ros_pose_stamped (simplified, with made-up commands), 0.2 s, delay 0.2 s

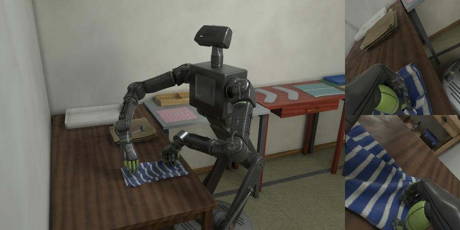R 516 -72 31, -2 -16 -99, 16 97 -17, 39, tips 15 20 124, 21 73 125, 4 74 125, -13 75 122, -28 77 109. L 308 -1 19, -1 0 -100, 6 100 0, 9, tips 15 -35 124, 21 -58 126, 4 -59 125, -13 -59 121, -28 -61 109. Base. Camera 1174 1239 899, -53 -76 -37, -82 58 -1
right_pose: {position: {x: 0.5162, y: -0.0718, z: 0.0311}, orientation: {x: -0.083, y: -0.993, z: 0.083, w: 0.005}}
right_gripper: {position: 0.0385}
right_thumb: {thumb_x: 0.0152, thumb_y: 0.0200, thumb_z: 0.1244}
right_index: {index_x: 0.0212, index_y: 0.0734, index_z: 0.1254}
right_middle: {middle_x: 0.0040, middle_y: 0.0736, middle_z: 0.1254}
right_ring: {ring_x: -0.0127, ring_y: 0.0747, ring_z: 0.1218}
right_little: {little_x: -0.0276, little_y: 0.0767, little_z: 0.1094}
left_pose: {position: {x: 0.3081, y: -0.0008, z: 0.0187}, orientation: {x: -0.030, y: -1.000, z: 0.001, w: 0.005}}
left_gripper: {position: 0.0088}
left_thumb: {thumb_x: 0.0152, thumb_y: -0.0349, thumb_z: 0.1243}
left_index: {index_x: 0.0207, index_y: -0.0583, index_z: 0.1258}
left_middle: {middle_x: 0.0041, middle_y: -0.0589, middle_z: 0.1249}
left_ring: {ring_x: -0.0126, ring_y: -0.0594, ring_z: 0.1214}
left_little: {little_x: -0.0276, little_y: -0.0611, little_z: 0.1092}
base: {forward: 0.0000, left: 0.0000, turn_left: 0.000}

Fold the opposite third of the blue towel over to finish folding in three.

right_pose: {position: {x: 0.5157, y: -0.0723, z: 0.0256}, orientation: {x: -0.084, y: -0.993, z: 0.084, w: 0.005}}
right_thumb: {thumb_x: 0.0152, thumb_y: 0.0203, thumb_z: 0.1244}
right_index: {index_x: 0.0213, index_y: 0.0739, index_z: 0.1254}
right_middle: {middle_x: 0.0040, middle_y: 0.0743, middle_z: 0.1254}
right_ring: {ring_x: -0.0127, ring_y: 0.0750, ring_z: 0.1217}
right_little: {little_x: -0.0276, little_y: 0.0765, little_z: 0.1094}
left_pose: {position: {x: 0.3078, y: -0.0006, z: 0.0161}, orientation: {x: -0.030, y: -1.000, z: 0.001, w: 0.005}}
left_gripper: {position: 0.0089}
left_thumb: {thumb_x: 0.0152, thumb_y: -0.0347, thumb_z: 0.1241}
left_index: {index_x: 0.0207, index_y: -0.0585, index_z: 0.1259}
left_middle: {middle_x: 0.0041, middle_y: -0.0586, middle_z: 0.1250}
left_ring: {ring_x: -0.0127, ring_y: -0.0593, ring_z: 0.1214}
left_little: {little_x: -0.0275, little_y: -0.0610, little_z: 0.1092}
